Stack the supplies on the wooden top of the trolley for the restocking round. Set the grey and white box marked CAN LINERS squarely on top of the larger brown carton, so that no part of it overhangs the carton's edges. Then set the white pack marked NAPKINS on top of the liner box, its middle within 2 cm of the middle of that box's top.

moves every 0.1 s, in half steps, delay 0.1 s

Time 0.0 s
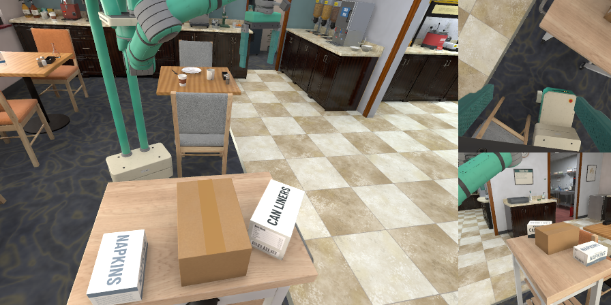C536 R530564483500600500417500444128e452525436

hold
R503504489499502498500
R506514473497506497500
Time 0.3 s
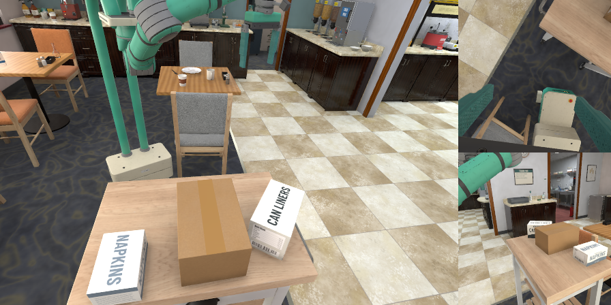C536 R530564482500600500417500444128e451525436

R508524453495512497500
R511530437492516496500
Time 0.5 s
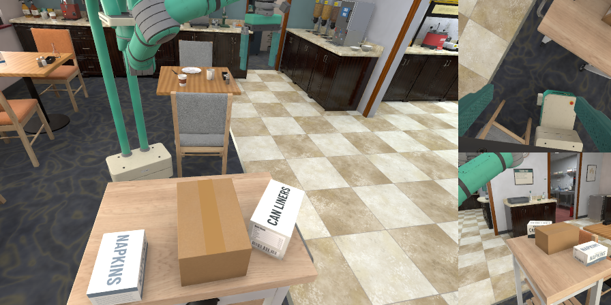C536 R531566478501600498415500447128e450526435

R513538418488520495500
R516546407486524494500
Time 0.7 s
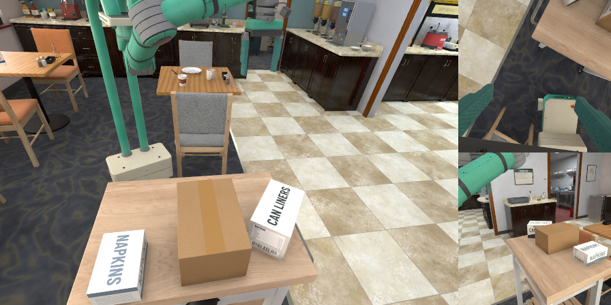C536 R533570469503600494411500454128e448527433

R516550400485526492500
R516550400485526492500
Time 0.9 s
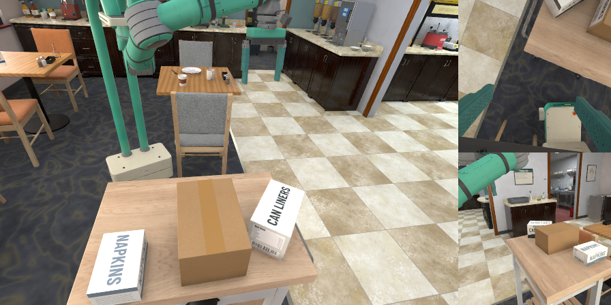C536 R535576458504599488407500463128e445529430

R516550400486526494500
R515550398486526496500
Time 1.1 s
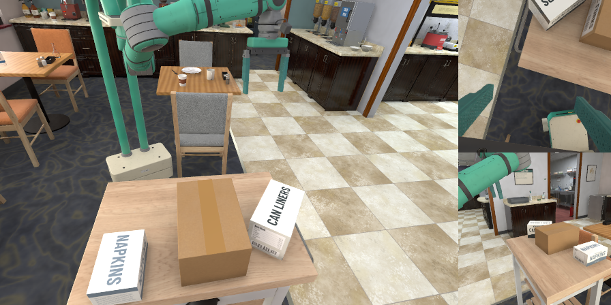C536 R536582448505598483404500472128e443531429

R515548398484526497500
R515550398484524497500
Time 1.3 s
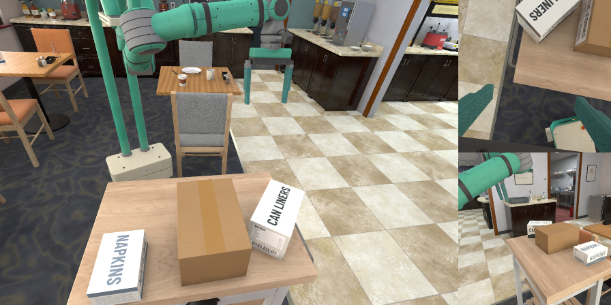C536 R538587436504597477402499482128e443533428

R516552400484524497500
R514552399483526499500
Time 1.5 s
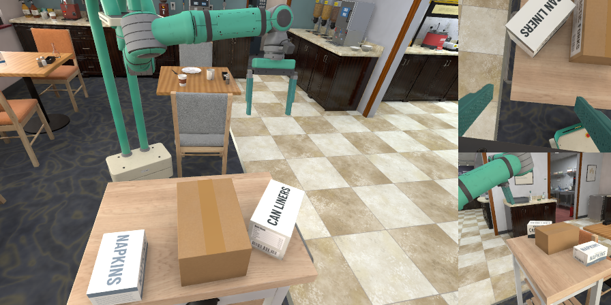C536 R539591428503596473401500489128e443534427

R513550403483526499500
R512552401483524499500
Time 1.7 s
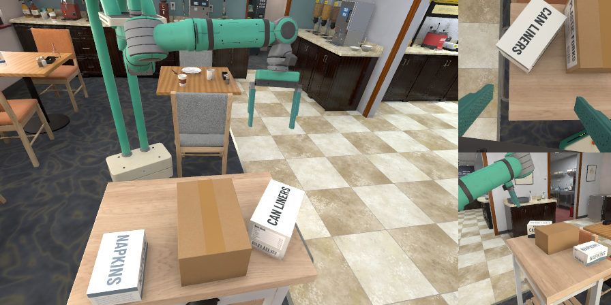C536 R541599414499594466400499501128e446538426

R513552410483524499500
R514554405484524501500
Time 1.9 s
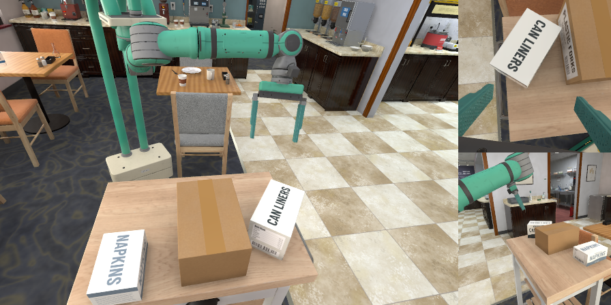C536 R543604405496592461400499510128e449541427

R512554401485524501500
R510556400486526502500
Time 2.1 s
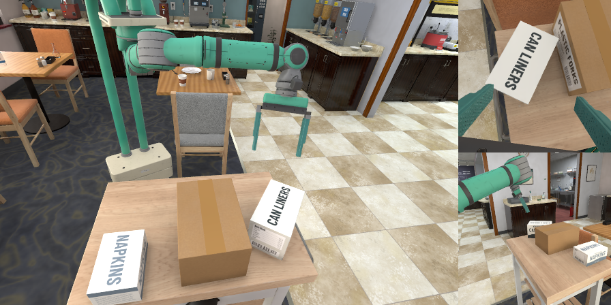C536 R545610394491590457402499519128e454545427

R508558403484524503500
R510560408484522503500
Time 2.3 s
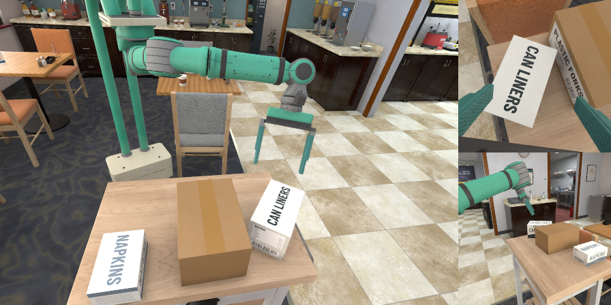C536 R544616383485587453404499529128e459551429

R513562418487522504500
R516562432489518504500
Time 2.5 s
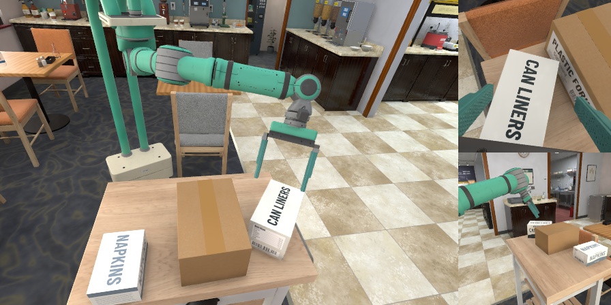C536 R545623373480585451407499537128e466557432

R511552450490512503500
R507540470492506502500
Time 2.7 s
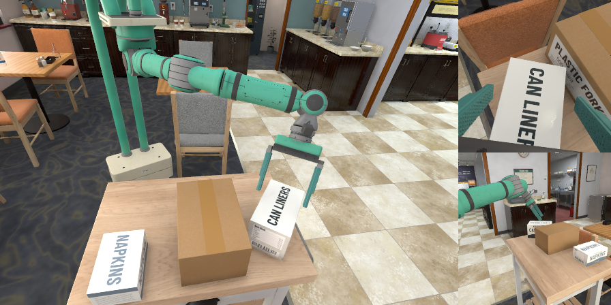C536 R547629367476583450409499542128e473563436

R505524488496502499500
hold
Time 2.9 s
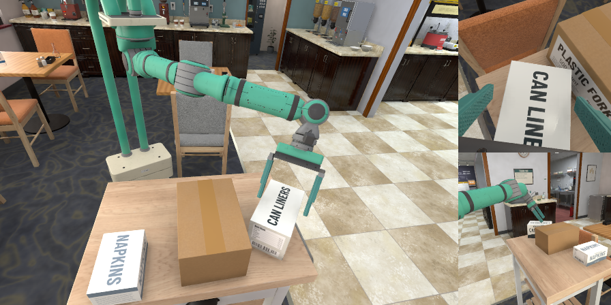C536 R547632366475582449410499543128e475566437

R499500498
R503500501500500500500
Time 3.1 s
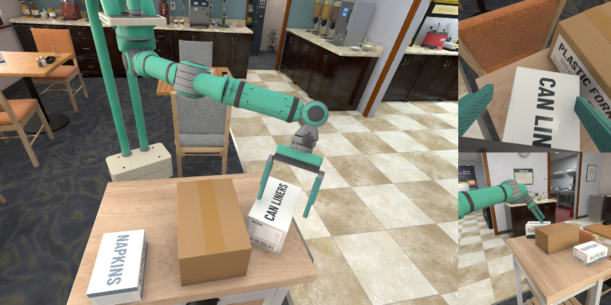C536 R547632366475582448410500543128e474566436

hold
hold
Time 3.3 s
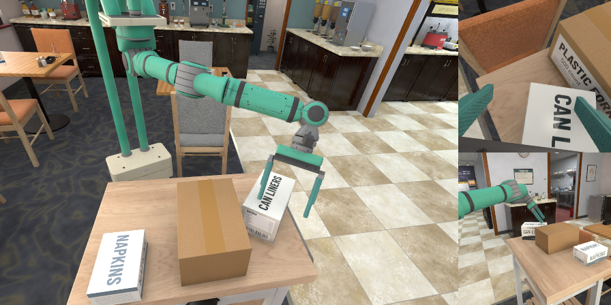C536 R547633366475582448410500543128e475566437

R499494503
R497484509504500499500
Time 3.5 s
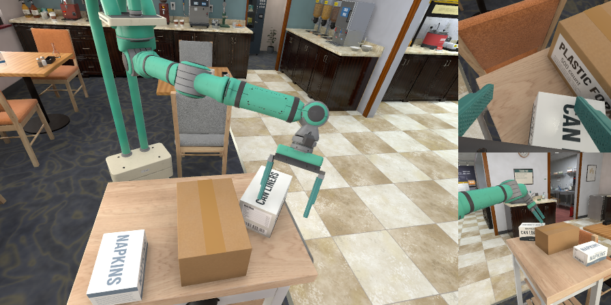C536 R547632366475582448410500543128e474566437

R492480528511500494500
R485486551518500490500
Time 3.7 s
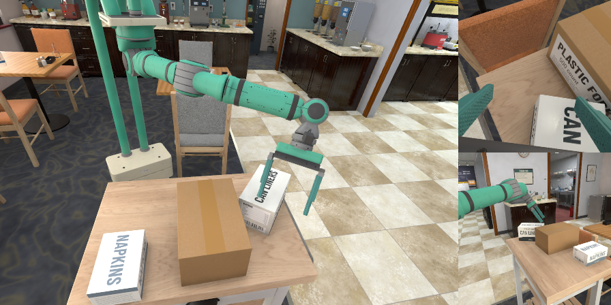C536 R547630369477584451410500543128e472563435

R480496567522502489500
R481508571526502489500
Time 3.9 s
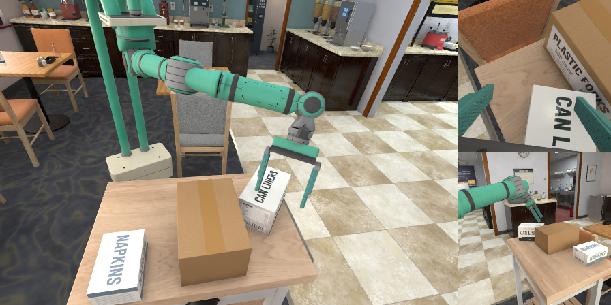C536 R544629376480588458410501543128e465560430

R485516557522500491500
R490522533513500494500
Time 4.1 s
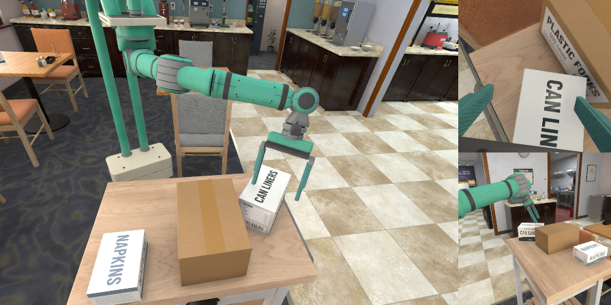C536 R543631382483592465410500543128e460560427

R495520516508502498500
R500510506
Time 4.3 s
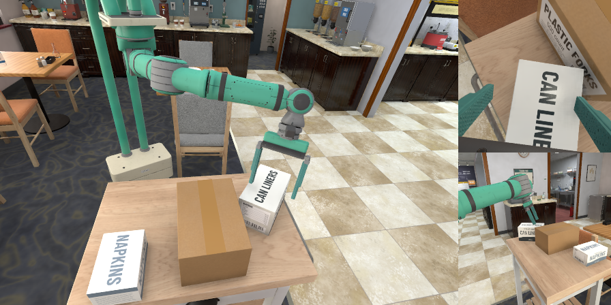C536 R542633384484593467410500544128e458561426

hold
hold
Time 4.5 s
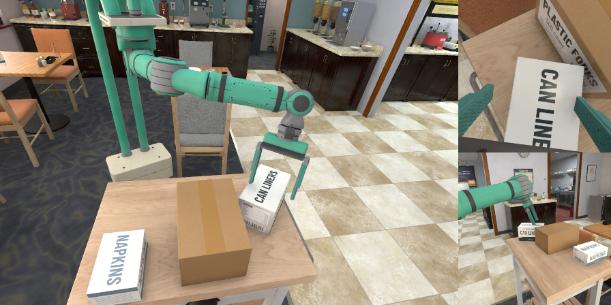C536 R542633384484593468410500544128e459561426

R498498501
R499492503
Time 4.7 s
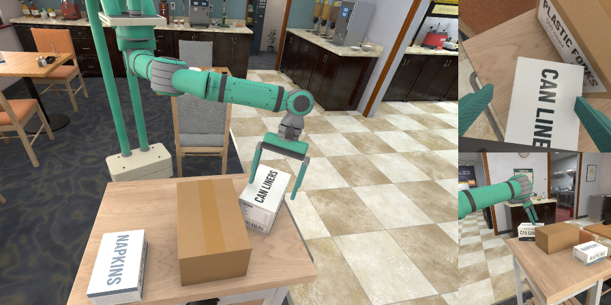C536 R542633384484594468410500544128e459561426

R499484504502500499500
R497482516506500498500
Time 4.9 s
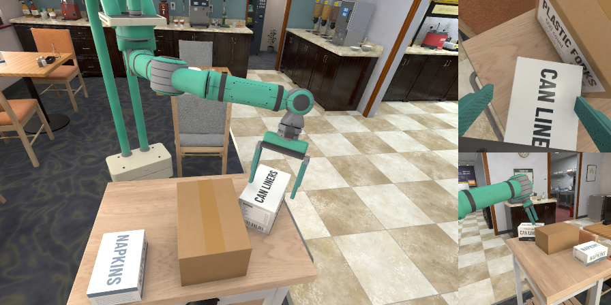C536 R542632385484594469410500544128e458560426

R492486526511500494500
R491498532513500494500
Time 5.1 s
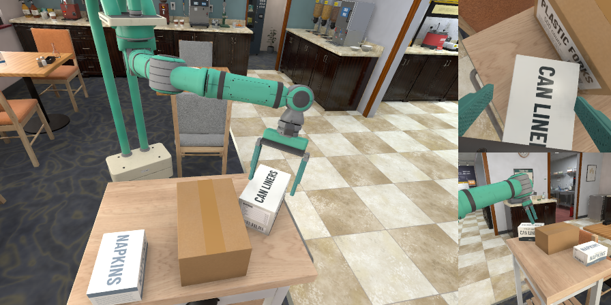C536 R541630388486595472410500544128e456559425

R491510532513500494500
R496518520509500495500
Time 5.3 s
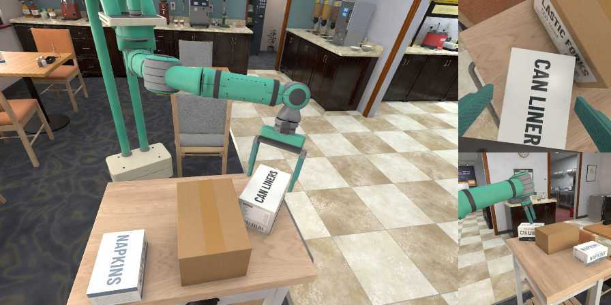C536 R541631390488596475410500544128e454559424

R497520509
R499514504
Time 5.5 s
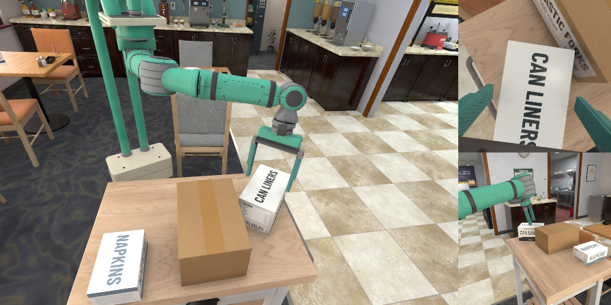C536 R540633392489597478410500544128e452561423

hold
hold
